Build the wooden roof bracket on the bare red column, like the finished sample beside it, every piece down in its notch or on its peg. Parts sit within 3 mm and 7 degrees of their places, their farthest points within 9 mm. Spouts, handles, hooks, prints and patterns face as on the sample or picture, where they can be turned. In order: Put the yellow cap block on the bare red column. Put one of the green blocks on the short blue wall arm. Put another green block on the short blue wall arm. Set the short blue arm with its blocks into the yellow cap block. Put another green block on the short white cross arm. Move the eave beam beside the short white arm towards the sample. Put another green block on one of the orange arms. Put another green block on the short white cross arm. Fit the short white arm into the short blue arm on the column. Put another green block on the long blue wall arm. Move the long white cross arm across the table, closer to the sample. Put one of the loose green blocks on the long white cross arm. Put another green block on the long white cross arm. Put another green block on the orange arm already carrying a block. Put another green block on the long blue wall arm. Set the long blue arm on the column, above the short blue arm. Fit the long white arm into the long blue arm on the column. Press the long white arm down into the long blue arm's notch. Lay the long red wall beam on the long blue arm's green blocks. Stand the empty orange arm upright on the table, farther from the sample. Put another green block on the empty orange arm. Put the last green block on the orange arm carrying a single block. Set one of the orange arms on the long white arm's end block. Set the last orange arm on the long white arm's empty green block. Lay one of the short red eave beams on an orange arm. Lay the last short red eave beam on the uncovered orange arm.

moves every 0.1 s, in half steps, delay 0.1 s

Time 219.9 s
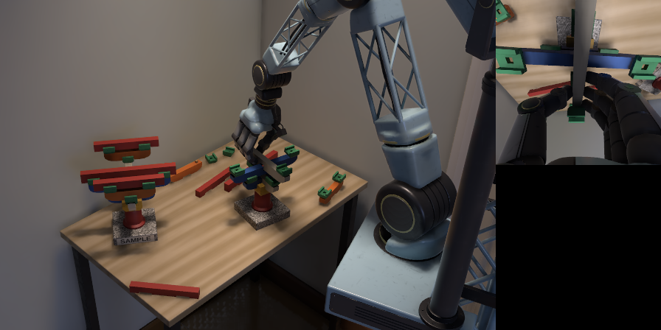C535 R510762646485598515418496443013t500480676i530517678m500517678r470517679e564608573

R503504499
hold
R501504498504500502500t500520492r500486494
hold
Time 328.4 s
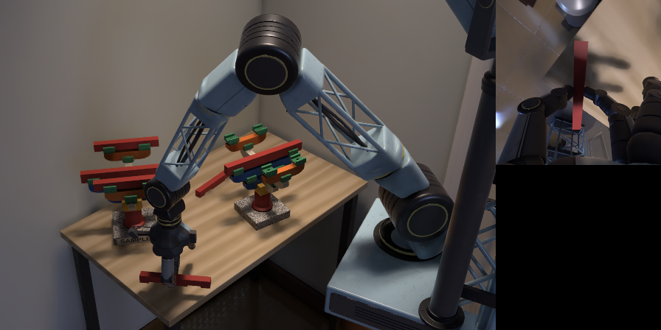C535 R463792549499600500505500600013t500481675i530613666m500517678r470613666e520625522

R586418552501480498500i500492505r500492505
R585418558501480498500i500492505r500492505
R583420566501480498500i500492505r500492505
R581422570501480498500i500492504m500467483r500492504
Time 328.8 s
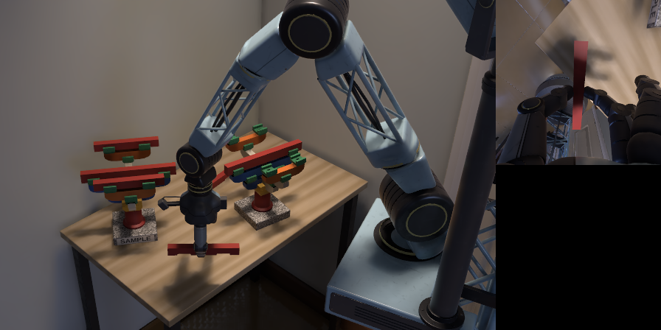C535 R481774561498600501490499600013t500481675i530603672m500517678r470603672e541610529

R579422573502480496500
R576424574502480496500r500495502
R575426576501480498500i500496501r500496502
R575426580501480498500
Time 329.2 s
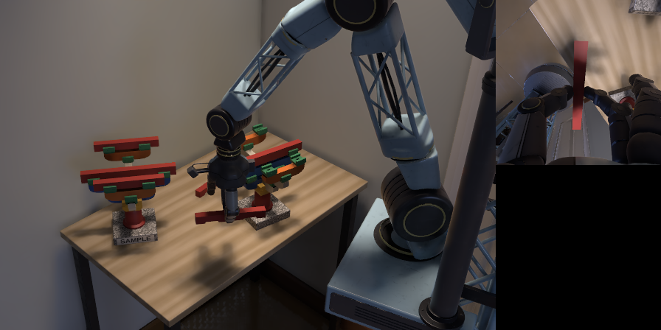C535 R497758576498600502476498597013t500481675i530597675m500517678r470596675e562601535

R576428583501480498500
R573430584503478499500
R571432587503478499500
R573436588502478496500
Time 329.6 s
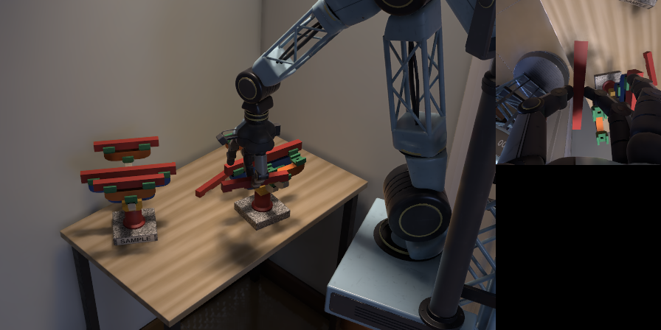C535 R513743594497600502461497592013t500481675i530594676m500517678r470594677e582597538

R570446589502476496500
R565462586503476499500
R551492570503482499500
R537522549501490498500
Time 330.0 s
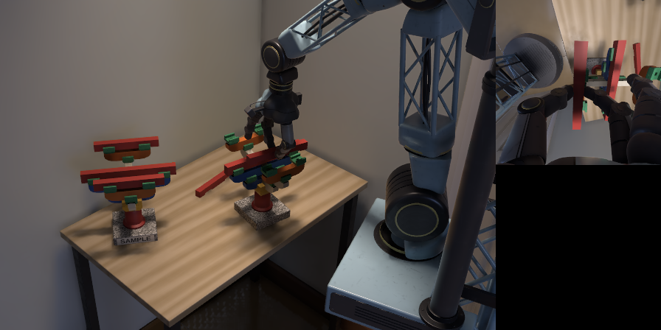C535 R527735611497600503447496584013t500481675i530594676m500517678r470594677e589596540

R517542527501496498500
R508546511
R501534503
R500518500
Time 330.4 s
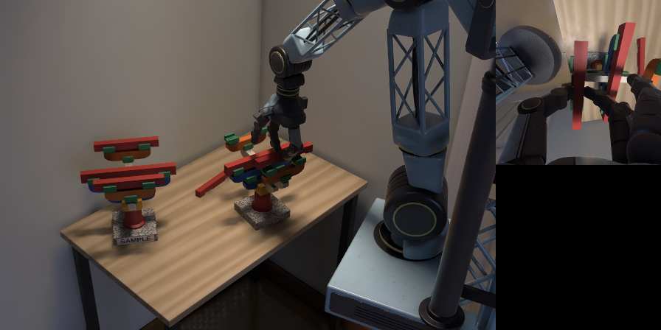C535 R529744615498600503445497583013t500481675i530594676m500517678r470594677e581598543

R500506500
hold
hold
hold
hold
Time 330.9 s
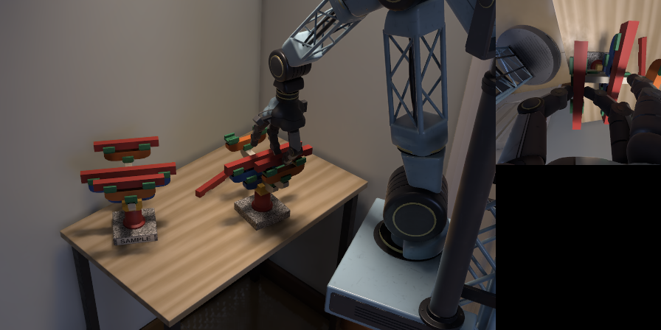C535 R529745615498600503445496583013t500481675i530594676m500517678r470594677e580598543

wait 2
R500502500501498498500
R502506501504498497500
R500508500
R501506498
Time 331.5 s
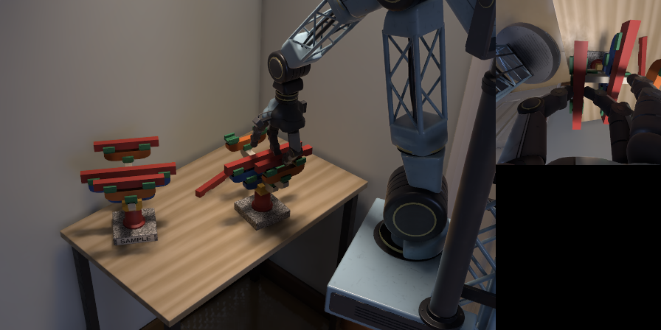C535 R529746615499600505444495583013t500481675i530594676m500517678r470594677e579598543

R500506500
R502506501
R502506501
R500506500
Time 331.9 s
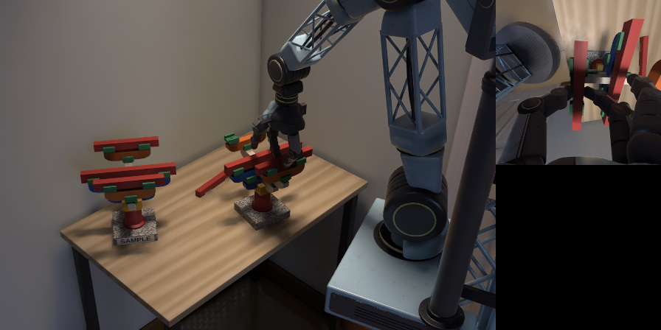C535 R529747615499600505444496583013t500481675i530594676m500517678r470594677e578598543

R500506500
R500506500
Re490502497
hold
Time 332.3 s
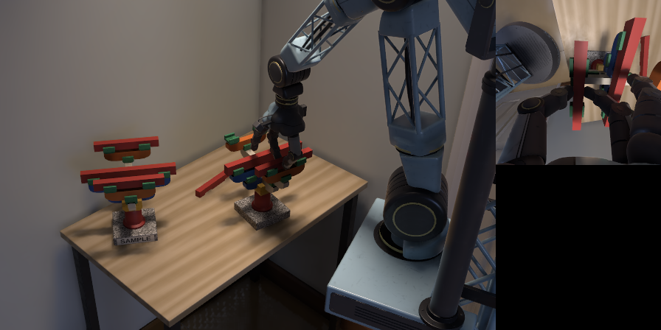C535 R529748615499600505444496583013t500481675i530594676m500517678r470594677e577598543

hold
hold
hold
hold
R501500498
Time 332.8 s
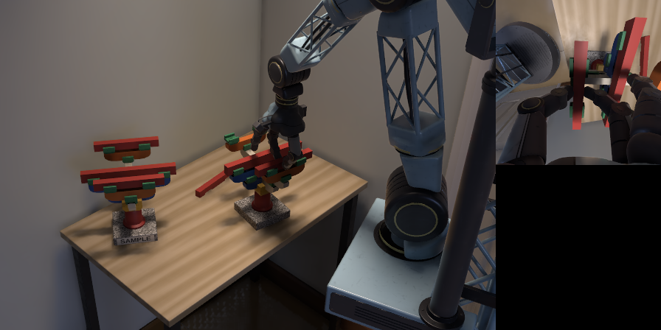C535 R529749615499600505444496583013t500481675i530594676m500517678r470594677e576598543

R501502498
R500502496
R499502497
hold
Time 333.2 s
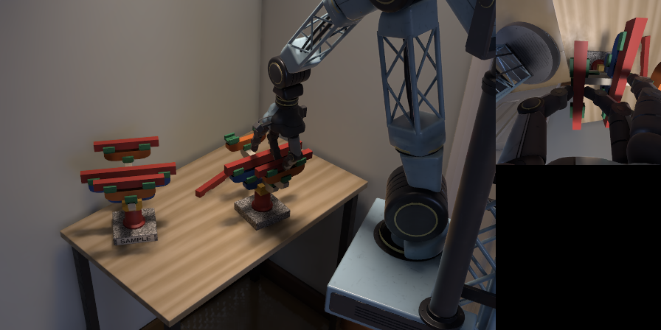C535 R529749614499600505444495583013t500481675i530594676m500517678r470594677e576598543

hold
hold
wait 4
Rt500510497m500482493
R500498500t500499500m500499500
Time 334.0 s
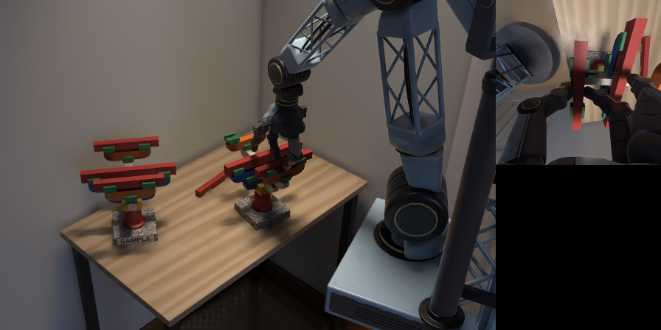C535 R529749614499600505444495583013t500481675i530594676m500517678r470594677e576598543

R500500500m500501500
hold
Rt500500499m500500499
R500498500t500499500i500502499m500501500r500502499
R499486502t500495500i500504498m500505500r500504498
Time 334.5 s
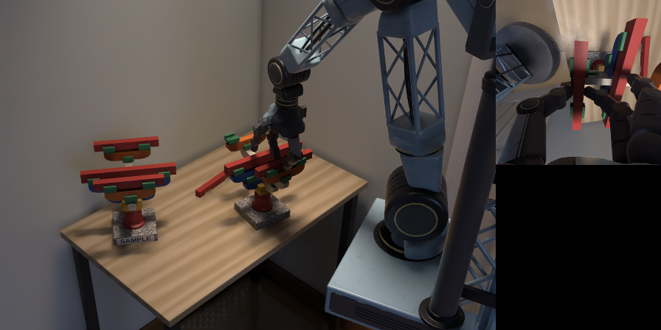C535 R529749614499600505444496583017t500479675i530594676m500519678r470594677e576598543

R498470508t500492500i500514493m500507499r500516491
R485458528t500493500i500522488r500520489
R470458552498498499500t500497500i500520488m500503500r500520488
R449474579498492499500i500515489m500500501r500515489
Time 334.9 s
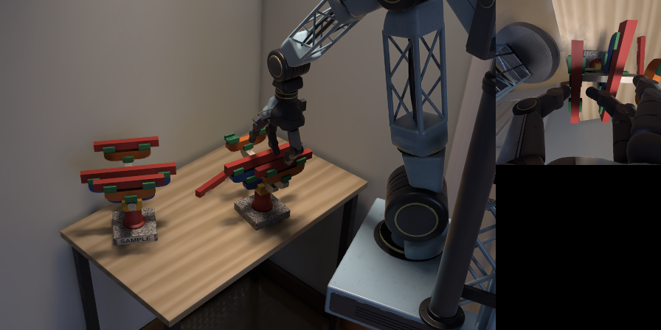C535 R527742618499600505444495583030t500472675i530612667m500526677r470612667e577598543

R434490594498490499500i500509493
R428502602500488500500i500506495m500499500r500505496
R426508606500488500500i500504497r500505496
R427514608499488502500
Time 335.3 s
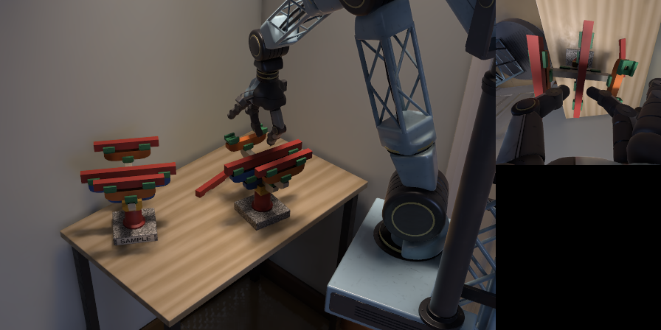C535 R513740638500600503438497578030t500472675i530623658m500525678r470621661e556606554

R429520609499488502500r500503497
R431528609500486500500
R433536605502486501500r500503497e427568579
R437554598501486503500i500501499e432574577
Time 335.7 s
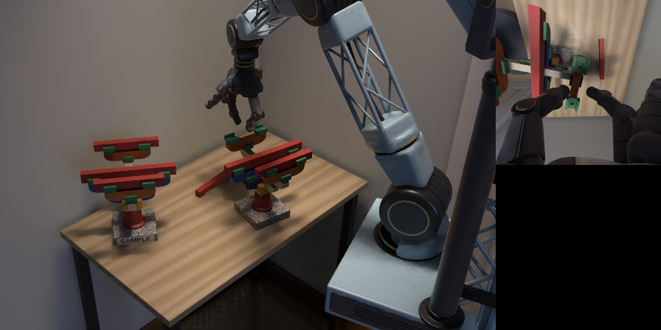C535 R498745661500600501430499572029t500472675i530624658m500525678r470622660e538620572

R441570586501486503500r500504496e440578579
R450592564500486500500
R457610538502488501500i500502498
R465620511502492501500r500504496
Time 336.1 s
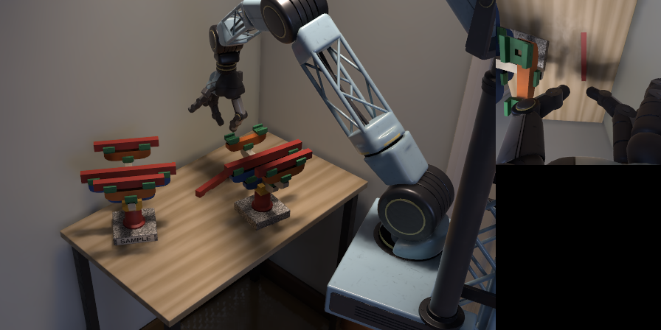C535 R486762678500600500423501564029t500472675i530623658m500525678r470622659e526637587

R471622491502494501500
R477614479502494501500
R484598471
R489570474e478526499
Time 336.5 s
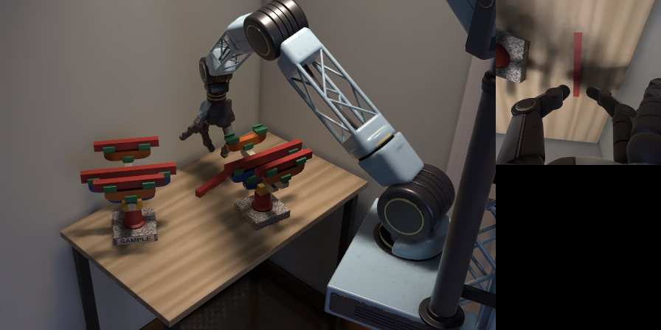C535 R480787676501600499420501560029t500472675i530623659m500525678r470622660e518648593

R492548480e483518498
R497526489e491510500
R499512493
R499504497
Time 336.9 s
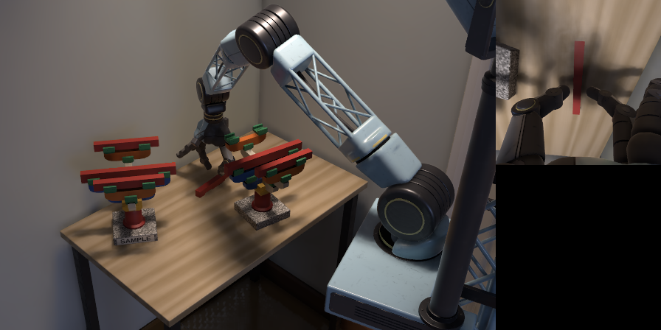C535 R479796672500600500420500560029t500472675i530623659m500525678r470622660e516651593

hold
hold
hold
hold
R500512500
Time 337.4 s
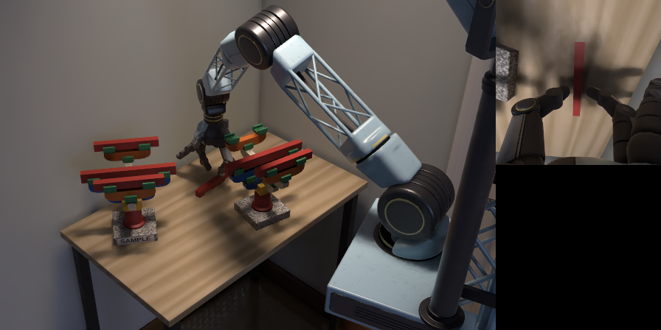C535 R478796672500600500420500560029t500472675i530623659m500525678r470622660e516651593

R500526500
R502538501
R502538501
R501530498501500503500
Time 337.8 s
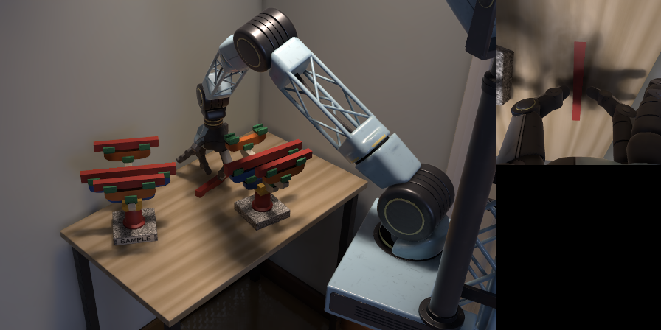C535 R479802672500600500420500560029t500472675i530623659m500525678r470622660e514655595

R500520500
R500508500
R500504500
hold
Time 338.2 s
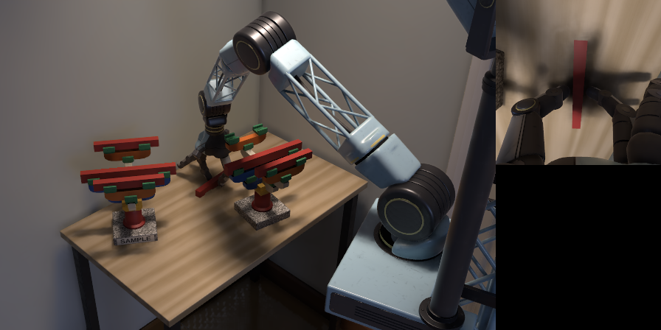C535 R479806672499600501420499560029t500472675i530623659m500525678r470622660e514656596

hold
Ri500502498m500499500r500503497
R498502499t500504500m500495500
Rt500508500m500492500
Rt500511500m500489500
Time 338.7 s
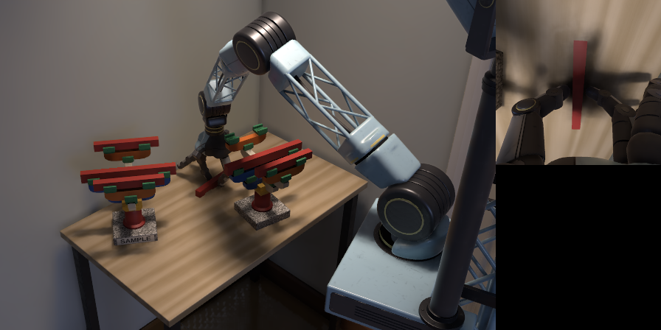C535 R478806672499600501420499560023t500475675i530622659m500521678r470621660e514656596

Rt500510500m500495500
R500498500t500499500m500499499
R502484501t500505497i500501499m500487494r500502498
R502464501t500512494i500497502m500474488r500498502
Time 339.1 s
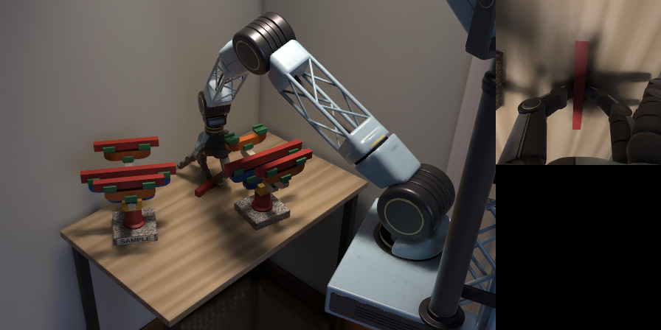C535 R478805672499600501420499560016t500479676i530622660m500518678r470621660e515656596

R505430503t500520491i500493505m500468484r500494505
R510402507i500492506r500492506
R519380512t500520491i500495504r500492506e528440468
R524374515i500498501r500494505
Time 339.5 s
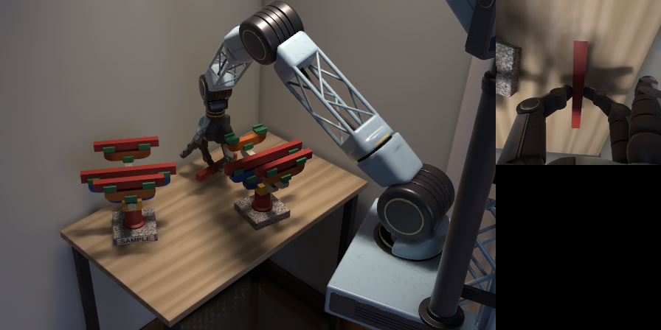C535 R481786673499600501420498560013t500480675i530609670m500516677r470613667e520645591

R529372513498504499500r500494504
R536372512498506499500i500499500r500496502
R544374503500510500500i500495503m500469485r500498501
R549380489500514500500i500493504
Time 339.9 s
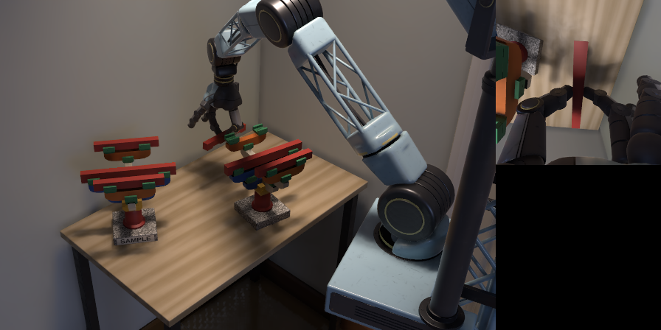C535 R488759676498600501423498564013t500480675i530608670m500516677r470603673e530631584

R554392467500520500500
R554412445500526500500i500495502
R548446421502532501500i500496502
R537482413502532501500i500496502e533454425
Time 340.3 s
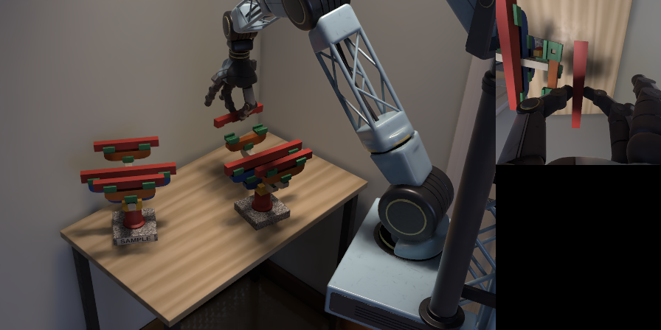C535 R499740665497600503436496577013t500480675i530600674m500516677r470603673e542616570

R521512434500522500500i500495502
R508528463499512497500
R503526486
R498516495
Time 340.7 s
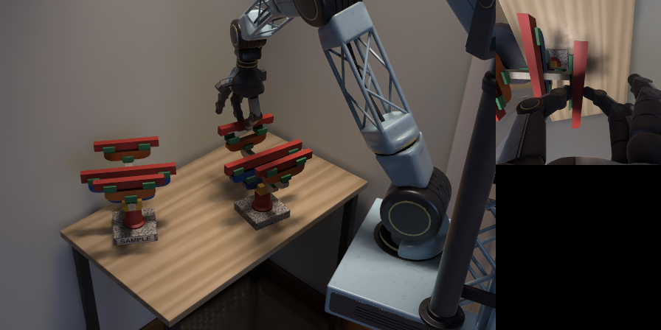C535 R502744655498600503445496583013t500480675i530595676m500516677r470603673e543613563

hold
hold
hold
hold
hold
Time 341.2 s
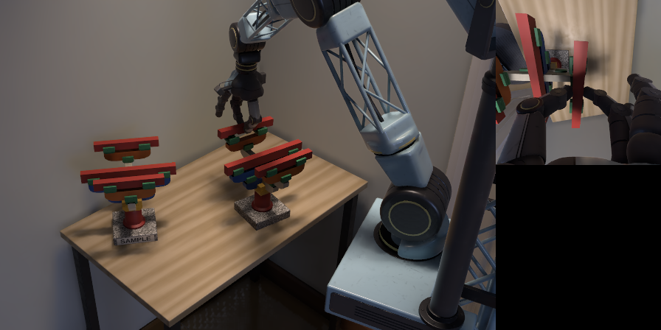C535 R502745655498600503445496583013t500480675i530595676m500516677r470603673e543614563

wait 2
R500502500504500497500
R500504500505498496500
R498504499503498495500
R500504500503500495500
R500506500502500496500
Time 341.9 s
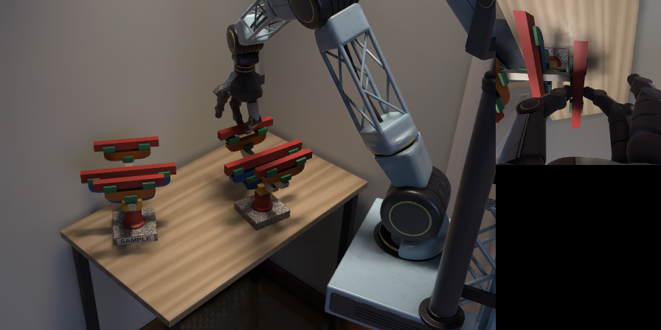C535 R502746655501600506444496583013t500480675i530595676m500516677r470603673e541614562

R501506498
R502506501
R502506501
R500506500
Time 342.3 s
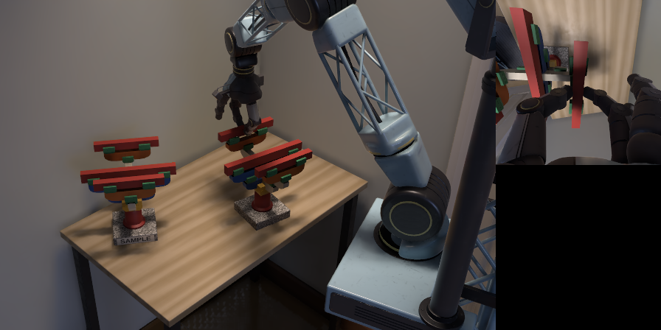C535 R502747655502600506444496583013t500480675i530595676m500516677r470603673e540615562

R500504500
R500504500
R500506500
hold
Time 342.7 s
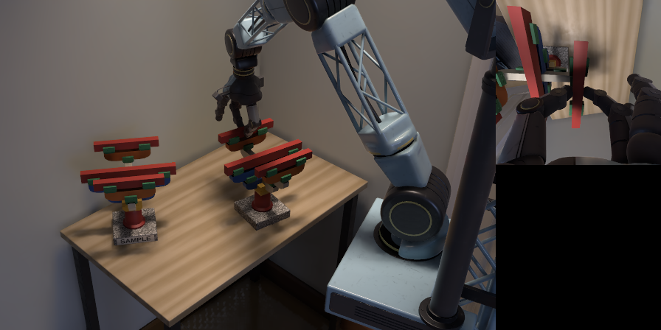C535 R502748655502600506444496583013t500480675i530595676m500516677r470603673e540615563

hold
hold
hold
hold
R499500497
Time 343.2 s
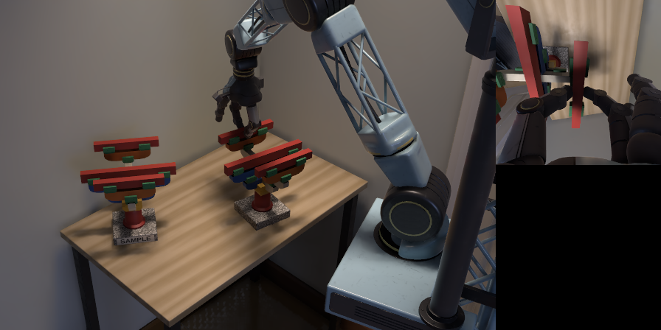C535 R502749655502600506444496583013t500480675i530595676m500516677r470603673e540615563

R499502497
R499504497
hold
hold
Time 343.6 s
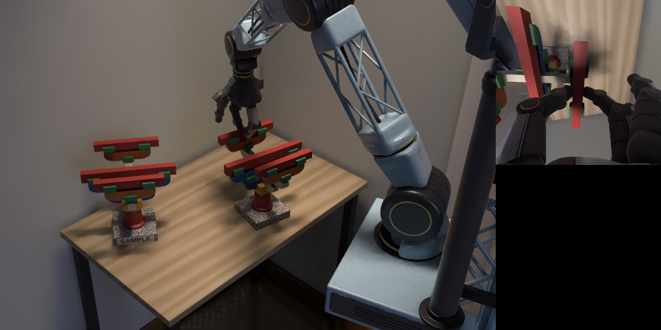C535 R502749655502600506444496583013t500480675i530595676m500516677r470603673e540615563

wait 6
Rt500510496m500484493r500503499
R500498500t500501500m500499500r500501500
Rt500499500m500501500
R500500500
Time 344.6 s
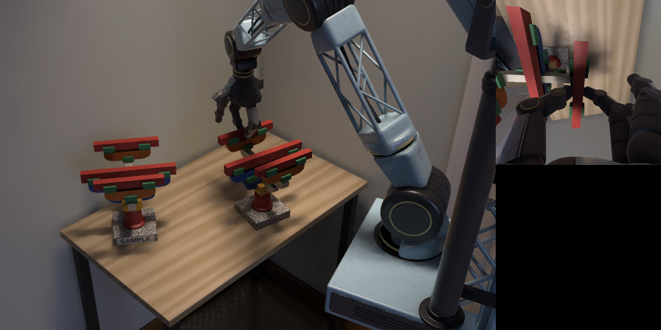C535 R502749655502600506444496583016t500479675i530595676m500518678r470604673e540615563

Rt500499500
R501498498t500499500i500502499m500500499r500502499
R501484498t500494500i500505497m500505500r500505497
R503464495t500489500i500515492m500511500r500509494
R514432482t500487500i500517490m500514500r500515489
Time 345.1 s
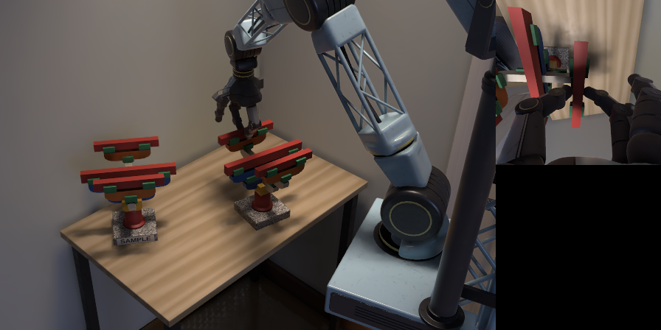C535 R502747654502600506444496583022t500475675i530598674m500521678r470605672e542614561

R527410467t500487500i500521487m500513500r500511492
R534404457t500493500i500515489m500508500r500507494
R534414457i500510492r500510491
R525438466i500504496r500509492
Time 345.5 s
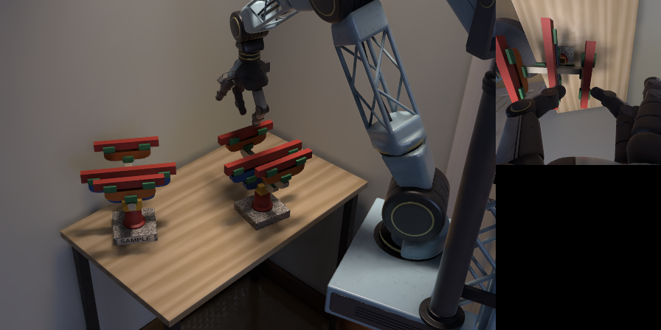C535 R508728647501600507444495583048t500463675i530621661m500535678r470615665e557605551

R517458477r500511491
R508480489i500505496
R505492496r500505496
Ri500505496r500503497
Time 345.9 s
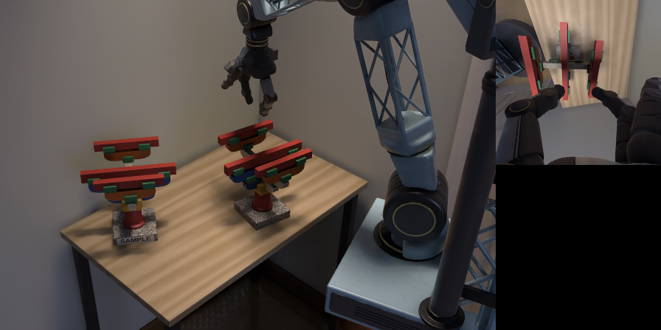C535 R511721643502600507444495583049t500463675i530620661m500535678r470623659e563602548

Ri500504496
Ri500502498r500501499
hold
hold
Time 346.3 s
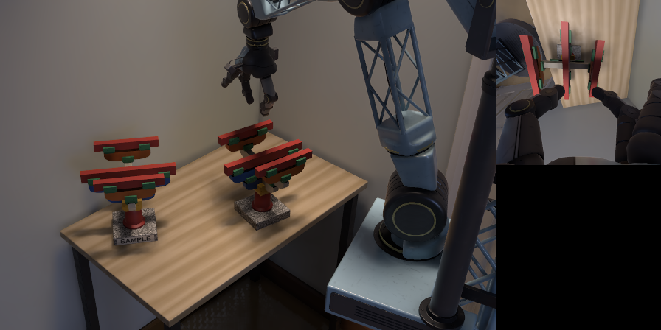C535 R511721643502600506444496583049t500463675i530624657m500535678r470625657e563602549

hold
hold
hold
hold
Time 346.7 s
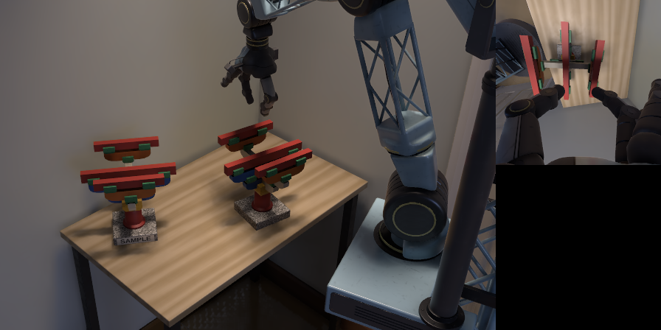C535 R511721643502600506444496583049t500463675i530624657m500535678r470625657e563602549

hold
hold
hold
hold
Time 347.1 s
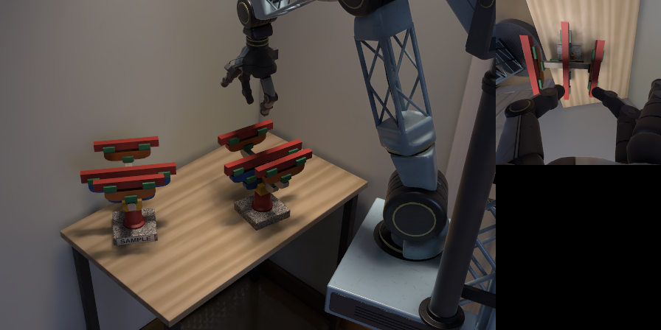C535 R511721643502600506444496583049t500463675i530624657m500535678r470625657e563602549

done
